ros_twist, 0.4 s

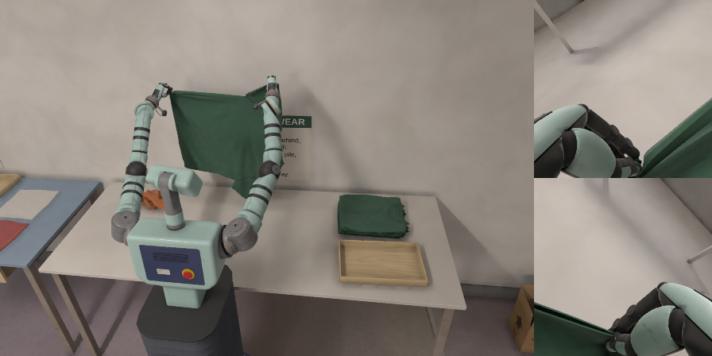R 755 -256 755, 96 5 -27, 27 1 96, 0, tips 13 33 105, 18 40 105, 3 37 104. L 754 256 713, 92 -24 -32, -31 8 -95, 0, tips 12 -31 105, 18 -44 106, 3 -41 107. Base. Camera -1072 -588 1449, 82 17 -55, 17 -98 -6

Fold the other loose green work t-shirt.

right_twist: {linear: {x: 0.028, y: 0.002, z: -0.039}, angular: {x: -0.02, y: 0.07, z: 0.01}}
right_gripper: {position: 0.000}
right_thumb: {thumb_x: 0.000, thumb_y: 0.000, thumb_z: 0.000}
right_index: {index_x: 0.000, index_y: 0.000, index_z: 0.000}
right_middle: {middle_x: 0.000, middle_y: 0.000, middle_z: 0.000}
left_twist: {linear: {x: 0.026, y: -0.002, z: -0.072}, angular: {x: 0.02, y: 0.06, z: 0.00}}
left_gripper: {position: 0.000}
left_thumb: {thumb_x: 0.000, thumb_y: 0.000, thumb_z: 0.000}
left_index: {index_x: 0.000, index_y: 0.000, index_z: 0.000}
left_middle: {middle_x: 0.000, middle_y: 0.000, middle_z: 0.000}
cmd_vel: {linear: {x: 0.000, y: 0.000}, angular: {z: 0.000}}
